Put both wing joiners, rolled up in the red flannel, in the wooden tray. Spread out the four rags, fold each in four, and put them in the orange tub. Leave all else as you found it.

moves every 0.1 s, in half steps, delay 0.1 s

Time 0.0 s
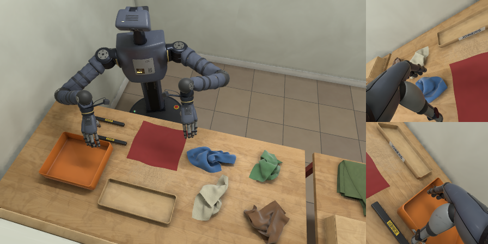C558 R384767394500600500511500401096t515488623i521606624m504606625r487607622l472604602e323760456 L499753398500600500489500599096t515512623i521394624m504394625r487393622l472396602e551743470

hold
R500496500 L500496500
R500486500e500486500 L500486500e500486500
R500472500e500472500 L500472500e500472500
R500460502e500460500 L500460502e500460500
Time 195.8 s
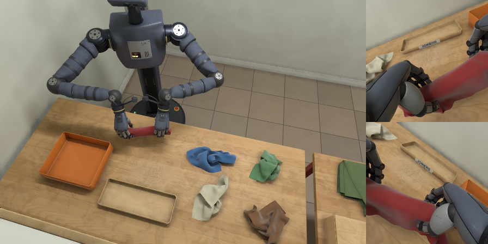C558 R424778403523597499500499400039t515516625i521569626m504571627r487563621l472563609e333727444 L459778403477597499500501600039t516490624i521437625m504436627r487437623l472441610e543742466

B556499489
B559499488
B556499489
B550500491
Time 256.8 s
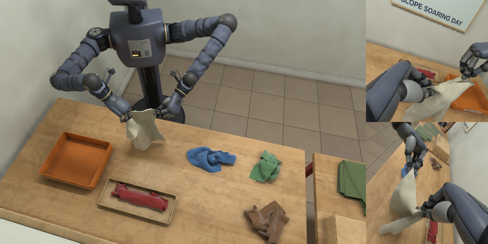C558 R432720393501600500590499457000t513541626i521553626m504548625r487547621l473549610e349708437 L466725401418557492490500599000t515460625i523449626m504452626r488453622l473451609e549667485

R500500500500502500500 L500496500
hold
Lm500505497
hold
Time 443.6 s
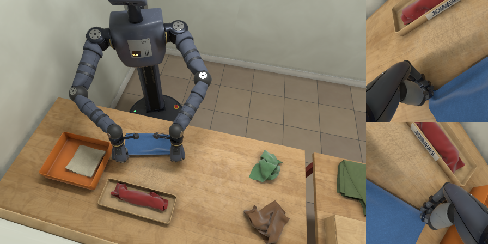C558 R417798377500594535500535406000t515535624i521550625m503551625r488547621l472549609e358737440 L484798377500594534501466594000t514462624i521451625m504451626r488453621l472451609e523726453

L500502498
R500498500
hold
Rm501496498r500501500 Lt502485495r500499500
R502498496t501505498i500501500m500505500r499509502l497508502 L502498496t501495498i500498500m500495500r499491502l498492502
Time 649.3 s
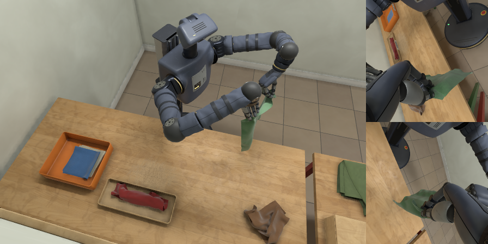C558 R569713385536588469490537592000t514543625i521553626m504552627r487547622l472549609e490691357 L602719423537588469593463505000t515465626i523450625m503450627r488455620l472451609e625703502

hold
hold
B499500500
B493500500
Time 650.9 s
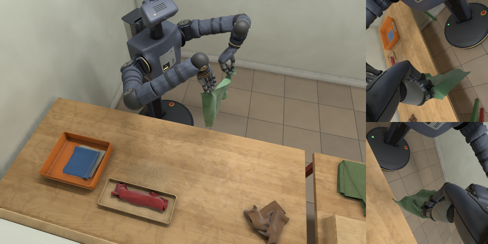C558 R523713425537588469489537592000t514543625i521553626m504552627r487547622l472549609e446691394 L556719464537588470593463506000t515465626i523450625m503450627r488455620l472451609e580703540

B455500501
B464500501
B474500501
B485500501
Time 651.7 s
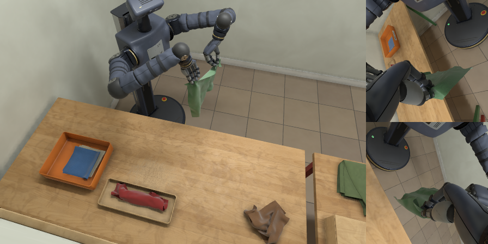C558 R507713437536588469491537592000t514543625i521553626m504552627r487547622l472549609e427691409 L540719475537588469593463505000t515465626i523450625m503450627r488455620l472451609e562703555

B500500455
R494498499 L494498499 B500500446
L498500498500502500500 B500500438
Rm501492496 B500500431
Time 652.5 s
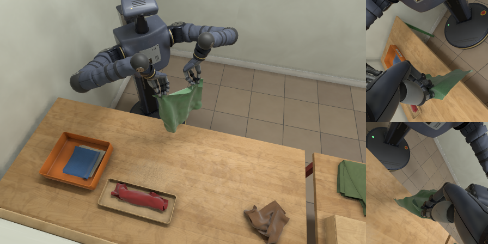C558 R465713418523588458524537590000t515543625i520554627m504552627r487547622l472549609e385691419 L510719441523588458588463470000t515465626i523450625m503450627r488455620l472451609e560703510

B500500424
B500500428
B500500434
L502500502 B500500441
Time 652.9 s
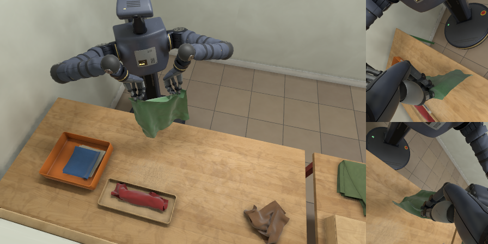C558 R438713414513588454544537582000t515543625i520554627m504552627r487547622l472549609e359691433 L486719427513588454579463451000t515465626i523450625m503451627r488455620l472451609e551703482

B500500450
B500500460
B500500471
B500500483
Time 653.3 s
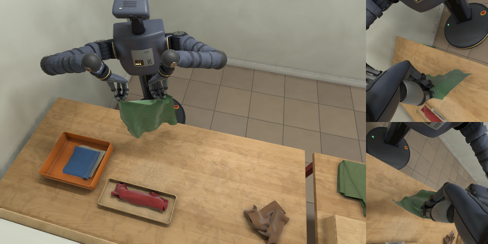C558 R420713414506588452555537575000t515543625i520554627m504552627r487547622l472549609e344691446 L470719421507588452571463441000t515465626i523450625m503451627r488455620l472451609e541703465

R504500502 L504500502
hold
hold
hold
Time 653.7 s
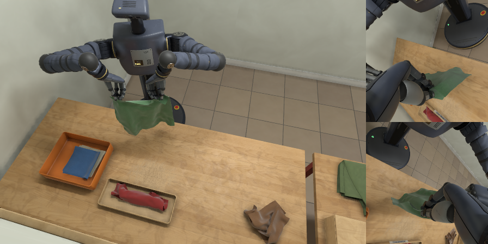C558 R419713415505588452556537574000t515543625i520554627m504552627r487547622l472549609e341691449 L469719420505588452570463439000t515465626i523450625m503451627r488455620l472451609e539703462

hold
hold
hold
hold
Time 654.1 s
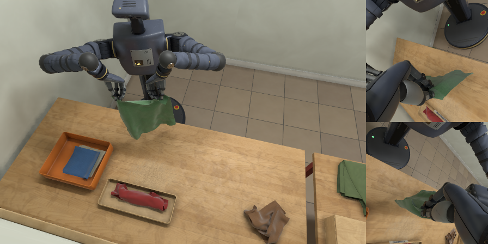C558 R419713415505588452556537574000t515543625i520554627m504552627r487547622l472549609e341691449 L469719420505588452570463439000t515465626i523450625m503451627r488455620l472451609e539703462

hold
hold
hold
hold
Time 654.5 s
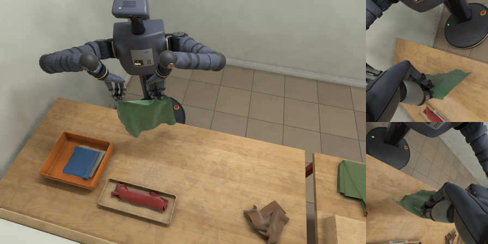C558 R419713415505588452556537574000t515543625i520554627m504552627r487547622l472549609e341691449 L469719420505588452570463440000t515465626i523450625m503451627r488455620l472451609e539703462

hold
hold
hold
hold
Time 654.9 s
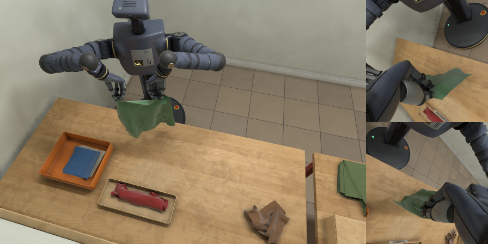C558 R419713415505588452556537574000t515543625i520554627m504552627r487547622l472549609e341691449 L469719420505588452570463440000t515465626i523450625m503451627r488455620l472451609e539703462

hold
hold
hold
hold
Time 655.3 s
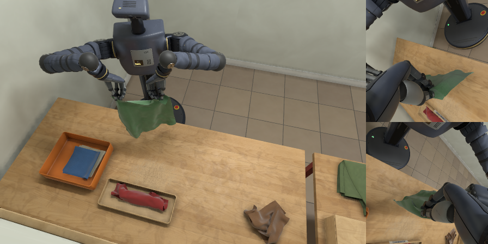C558 R419713415505588452556537574000t515543625i520554627m504552627r487547622l472549609e341691449 L469719420505588452570463440000t515465626i523450625m503451627r488455620l472451609e539703462

hold
hold
hold
hold
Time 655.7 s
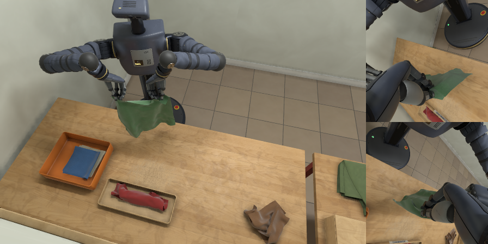C558 R419713415505588452556537574000t515543625i520554627m504552627r487547622l472549609e341691449 L469719420505588452570463439000t515465626i523450625m503451627r488455620l472451609e539703462

hold
hold
hold
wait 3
R497500512 L497500510
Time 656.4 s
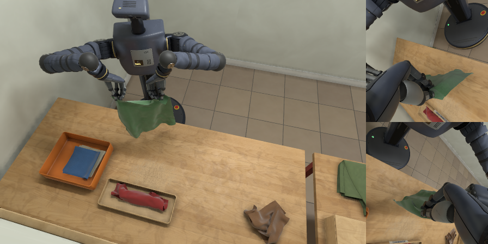C558 R419713415505588452556537574000t515543625i520554627m504552627r487547622l472549609e341691449 L469719420505588452570463440000t515465626i523450625m503451627r488455620l472451609e539703462

R494502523 L494502523
R489502535 L491502533
R488502541 L489502539500498500500
R488502545500498500500 L488502541
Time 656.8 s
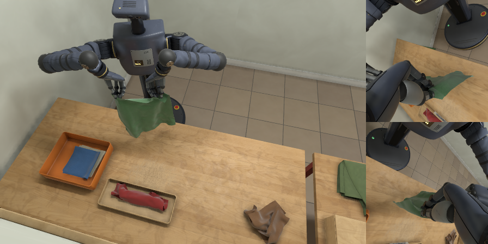C558 R417713419505588452556537574000t515543625i520554627m504552627r487547622l472549609e339692450 L468719424506588452570463440000t515465626i523450625m503451627r488455620l472451609e540703462

R488504545 L488502543
R488510545e474500520 L488506543
R490514545 L490510543
R492522541 L492516543e513500511
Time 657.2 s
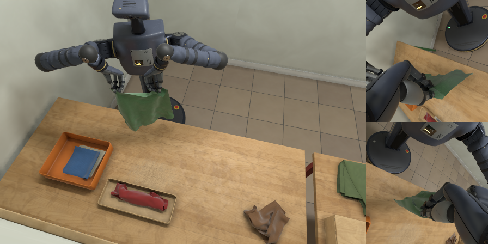C558 R415715429506588452555537574000t515543625i520554627m504552627r487547622l472549609e333692454 L465720433506588452571462440000t515465626i523450625m503451627r488455620l472451609e542703464

R497532530 L493524537
R499538508 L496532520
R501540486 L500540504
R504540472 L503540486
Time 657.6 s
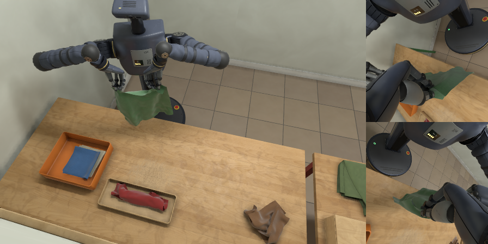C558 R414721435505587452555537574000t515543625i520554627m504552627r487547622l472549609e329695455 L463725441506588452571462440000t515465626i523450625m503451627r488455620l472451609e544705465

R505536465 L504534474
R505532465 L503532468500498502500
R505532463e505512490 L503530468
R505530461500502498500e505510492 L505528465
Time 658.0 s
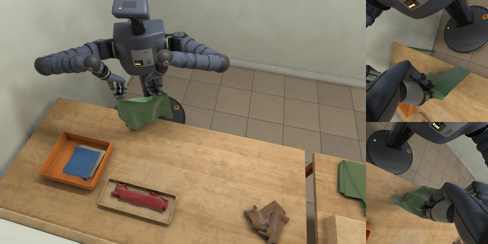C558 R415729428505588452555537575000t515543625i520554627m504552627r487547622l472549609e330699453 L464733436506588452571463441000t515465626i523450625m503451627r488455620l472451609e545710465

R505528461e503512492 L505528463
R503528462500502498500 L505528463500498502500
R505528461 L505526463
R505528461500502498500 L505526463498498502500
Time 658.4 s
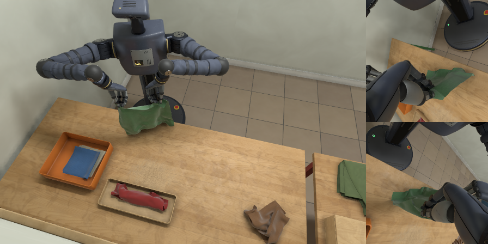C558 R415735420506588453557536574000t515543626i520554627m504552627r487547622l472549609e332702451 L465739428506588453572464441000t515465626i523450625m503451627r488455620l472451609e545714464

R505528461500504500500 L505526463498498500500
R505528461500504500500 L505526463500496500500e495510494
R505528461 L503526464e498508496
R505530461500502498500 L503526464500498502500
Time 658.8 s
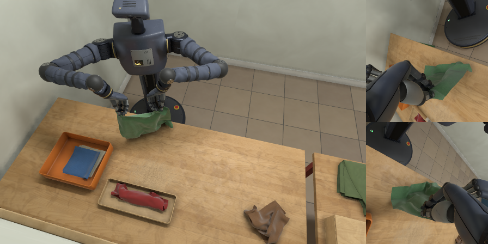C558 R416742411505588453558536573000t515543626i520554627m504552627r487547622l472549609e334705448 L466745420506588453574464443000t515465626i523450625m503451627r488455620l472451609e544717462

R505530461498502498500 L505526463498498502500
R503530464498502498500 L505528463
R503530464 L503528466
R505532463500502498500e513508491 L503528466498498500500
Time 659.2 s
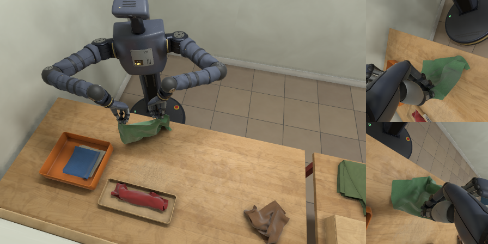C558 R417748403506588452560535572000t515543626i520554627m504552627r487547622l472549609e337708445 L467751412506588453575465444000t515465626i523450625m503451627r488455620l472451609e542720461

R505532463e513508491 L503530466
R505530463498502498500 L505530465498498502500
R505530465 L505528465498498502500
R503532466498502500500 L505530467
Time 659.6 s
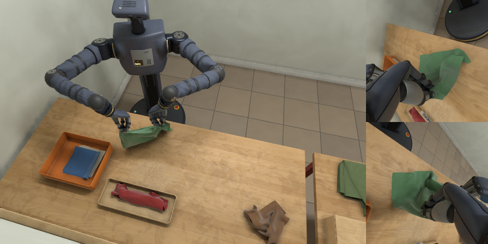C558 R419755395506588452561535571000t515543626i520554627m504552627r487547622l472549609e340711442 L468757404506587452576465445000t515465626i523450625m503451627r488455620l472451609e540723459

R503532464 L503530468498498500500
R505532463500502498500 L503528466
R505530463 L505528465
R505530463498502498500 L505530465498498502500e489508493
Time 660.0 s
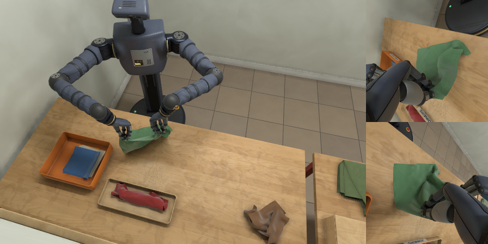C558 R419762387506587452562535570000t515543626i520554627m504552627r487547622l472549609e344715440 L469764397506587451577465446000t515465626i523450625m503451627r488455620l472451609e538727457

R503532464 L503530466
R503532466498502500500 L505530467498496500500
R505532465498502498500e521512490 L503530468
R505534465498502498500 L503532468498498500500
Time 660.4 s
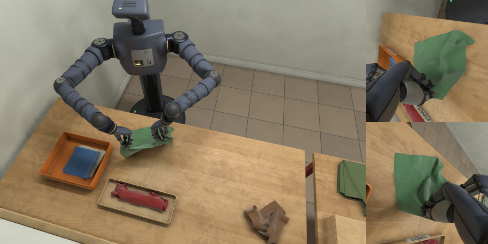C558 R420769379506587451563535569000t515543626i520554627m504552627r487547622l472549609e348719437 L470770390506587451578465448000t515465626i523450625m503451627r488455620l472451609e535729456

R503534466498504498500 L505532467498498502500
R503534468 L505532469498498502500
R503534468498502498500 L503532470496498502500
R505534467498502498500 L503532468496498500500
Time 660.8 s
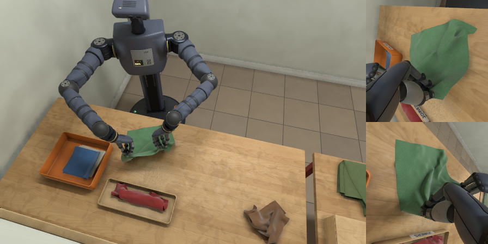C558 R421776371506586450565535567000t515543626i520554627m504552627r487547622l472549609e353723435 L471778382506587450579466449000t515465626i523450625m503451627r488455620l472451609e531732454

R503534466 L503532468498498500500
R503534466498502498500 L503530468498498500500
R505534465 L503532470498498502500
R505534465498502500500 L505532469
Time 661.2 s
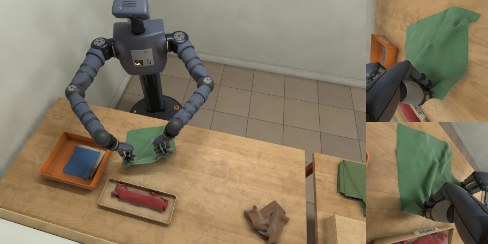C558 R422784364506586449567534566000t515543626i520554627m504552627r487547622l472549609e360728433 L471784375506586449580465451000t515465626i523450625m503451627r488455620l472451609e526736452

R505532467498502500500 L505532469498498500500
R503530470 L504528472
R502526474 L502524476
R502520480 L500518480
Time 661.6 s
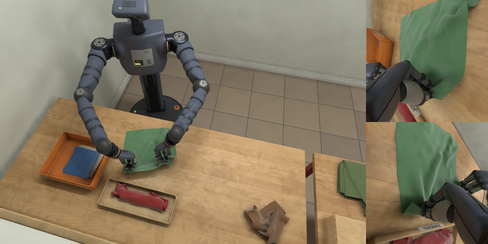C558 R423791357506585448567535565000t515543626i520554627m504552627r487547622l472549609e370732432 L472791369506585448581465452000t515465626i523450625m503451627r488455620l472451609e520739450

R501514486 L501514486
R501506492 L501506494
hold
hold
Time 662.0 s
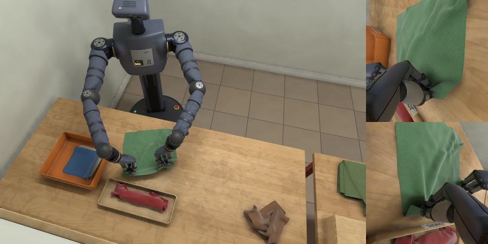C558 R423794353506585448567535565000t515543626i520554627m504552627r487547622l472549609e377734431 L472795365506585448581465452000t515465626i523450625m503451627r488455620l472451609e516740448

hold
L500500500
hold
R500494502 L500494502
R499486506 L501484506500502498500
R499476512500498502500 L501474510500504498500
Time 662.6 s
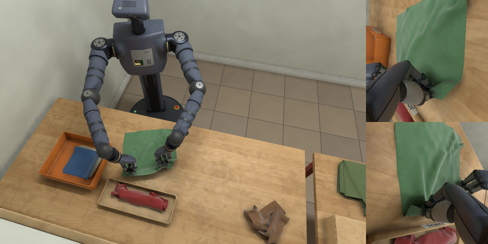C558 R423794353506585448567535565000t515543626i520554627m504552627r487547622l472549609e377734431 L473794366506585448581465453000t515465626i523450625m503451627r488455620l472451609e516740448

R497468514498496502500e472478498 L499468514502506496500
R498464518498496502500e468472499 L500466518502508496500
R498464522500494502500 L500464522501510494500
R498464524502494504500 L500468526503512494500
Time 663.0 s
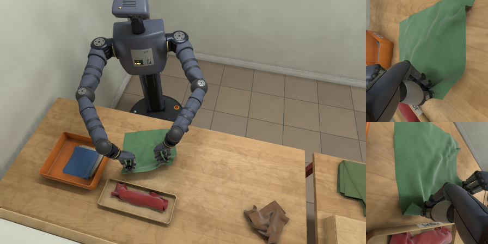C558 R423788356506585448565536566000t515543625i520554627m504552627r487547622l472549609e371730431 L472788368506585448578463449000t515465626i523450625m503451627r488455620l472451609e519736449

R498466526503492506500 L498474526503514494500
R498468528501490506500 L498478526505514493500
R497472532501490506500 L498480526505512492500
R497472534503490506500 L498484526503512492500e508482499
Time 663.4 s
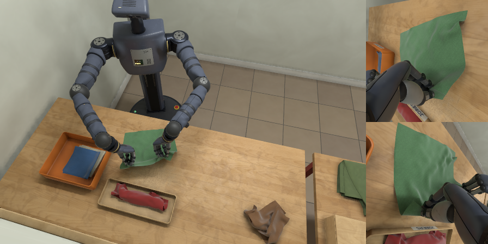C558 R423781362506585448560538570000t515543625i520554627m504552627r487547622l472549609e365725432 L472782374505586450571461441000t515465626i523450625m503451627r488455620l472451609e521733449

R497474534503490506500e482476504 L498488526503514492500
R497478536503488508500 L500492526503514494500
R497480538503488508500 L500494526503512494500
R497488538503488508500 L498496526505512493500
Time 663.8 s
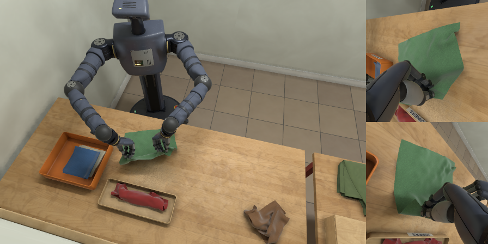C558 R422775369506586450552540575000t515543625i520554627m504552627r487547622l472549609e360721433 L472779380506587451562459433000t515465626i523450625m503451627r488455620l472451609e523731450

R497492536503488508500 L496496524505514493500
R497496536503486508500 L496498524503514494500
R497496538505486508500 L498498524503514494500
R497498538505488508500 L500500524503514492500
